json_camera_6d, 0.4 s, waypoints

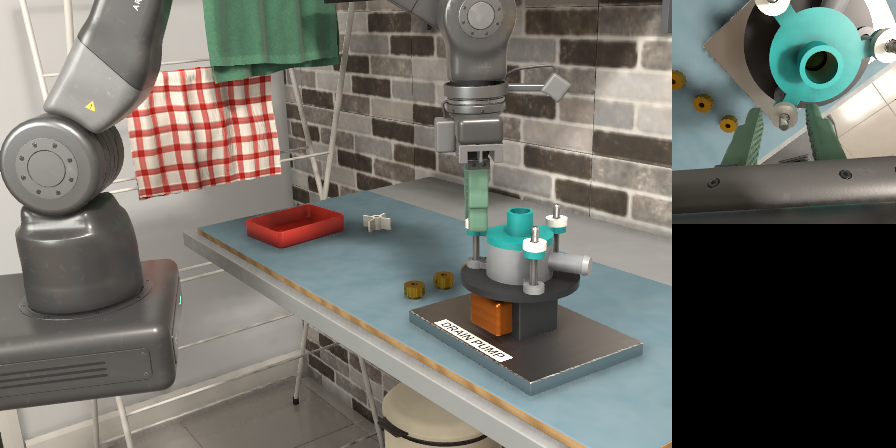R 162 -11 872, 6 95 29, -7 30 -95, 38. Camera 408, -6 -95 -29
{"arm": {"position": [0.162, -0.011, 0.872], "rotation": [0.996, -0.031, -0.088, -0.075, 0.295, -0.953], "gripper": 0.038}}

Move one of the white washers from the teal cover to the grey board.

{"arm": {"position": [0.162, -0.010, 0.872], "rotation": [0.996, -0.031, -0.088, -0.075, 0.295, -0.952], "gripper": 0.000}}
